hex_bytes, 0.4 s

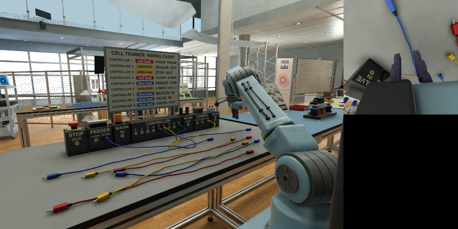R 358 199 1098, 15 99 3, 14 1 -99, 25. Base. Camera 293, 0 17 99, 100 1 0

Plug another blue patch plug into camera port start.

A9E78F9748BEA3A51FA86800800800
